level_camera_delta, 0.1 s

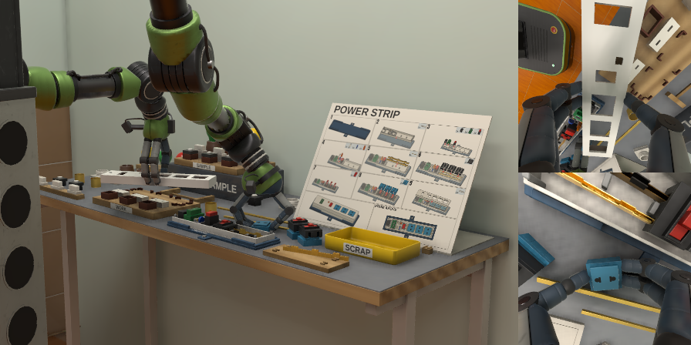R 7 443 1658, 0 100 0, -97 0 25, 37, tips 0 -27 129, 12 27 130, -12 27 130. L -238 337 1767, 0 100 -1, 25 1 97, 51, tips 0 33 145, 12 -35 146, -12 -35 146. Base. Camera 444, 0 18 98, 100 0 0

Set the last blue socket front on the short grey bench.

R500500500500500500504t500498500i500502500m500502500 L500500500500500500485t500468489i500531490m500530491 B500500500
